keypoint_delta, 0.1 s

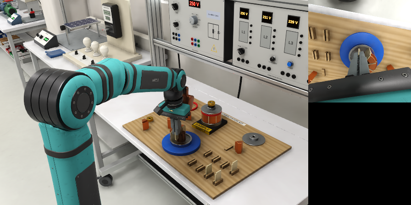R 25 700 1052, 0 100 0, -84 0 54, 2. Camera 796, -4 47 88, 100 9 0

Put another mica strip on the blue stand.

R500507501497501503505501498
